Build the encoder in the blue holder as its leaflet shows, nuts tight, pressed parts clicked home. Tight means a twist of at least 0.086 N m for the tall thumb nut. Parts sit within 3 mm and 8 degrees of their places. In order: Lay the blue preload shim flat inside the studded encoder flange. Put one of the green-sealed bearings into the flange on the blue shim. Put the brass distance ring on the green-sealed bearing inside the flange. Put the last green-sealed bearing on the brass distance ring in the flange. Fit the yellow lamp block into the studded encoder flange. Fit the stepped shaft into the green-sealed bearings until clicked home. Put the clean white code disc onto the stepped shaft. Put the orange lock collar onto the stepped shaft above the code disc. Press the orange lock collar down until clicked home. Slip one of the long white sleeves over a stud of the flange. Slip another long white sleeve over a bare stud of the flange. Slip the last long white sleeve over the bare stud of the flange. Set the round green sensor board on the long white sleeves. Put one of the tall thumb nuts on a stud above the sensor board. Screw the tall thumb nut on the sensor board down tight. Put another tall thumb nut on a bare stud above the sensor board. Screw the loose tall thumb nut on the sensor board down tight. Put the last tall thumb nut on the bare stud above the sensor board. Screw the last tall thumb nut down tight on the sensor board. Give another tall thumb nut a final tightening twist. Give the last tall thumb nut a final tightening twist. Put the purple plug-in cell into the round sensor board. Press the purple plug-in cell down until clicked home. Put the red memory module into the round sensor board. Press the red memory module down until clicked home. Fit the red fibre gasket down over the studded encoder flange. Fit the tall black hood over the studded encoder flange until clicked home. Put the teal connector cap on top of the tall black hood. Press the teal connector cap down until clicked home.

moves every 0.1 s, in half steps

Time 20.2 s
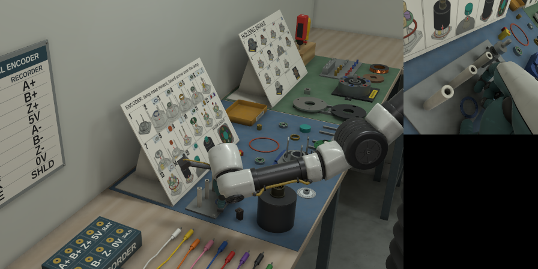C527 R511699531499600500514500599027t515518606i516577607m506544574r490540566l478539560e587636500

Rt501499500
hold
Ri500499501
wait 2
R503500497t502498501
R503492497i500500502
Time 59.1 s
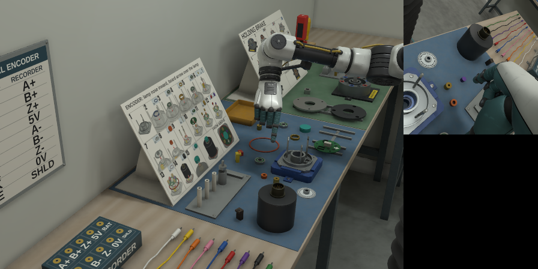C527 R549665576501600500489500401071t515488623i515604624m506543574r491541566l479539560e624618578

hold
hold
hold
hold
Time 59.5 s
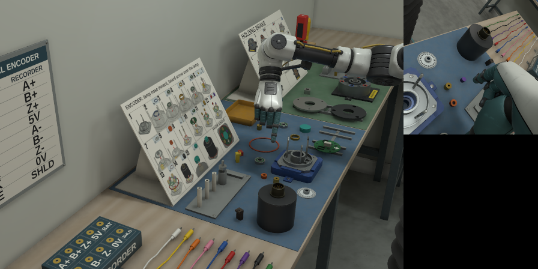C527 R549665576501600500489500401071t515488623i515604624m506543574r491541566l479539560e624618578

hold
hold
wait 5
R492498509500512500500t500512501i500493501
R482502526500528500500t500517502i500488501
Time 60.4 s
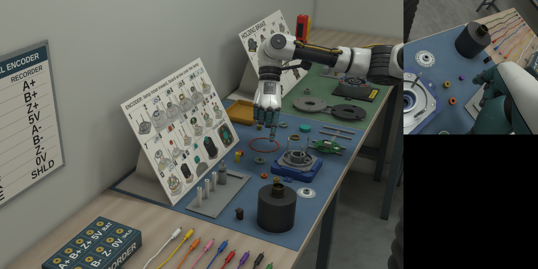C527 R548666577501600500483500401062t515494624i515599626m506543574r491541566l479539560e624618578

R468506546500548500500t500516501i500489500
R460508563500566500500t500513500i500494499
R457510576502582501500t500511500i500492499
R458514584502590501500t500511500i500488500
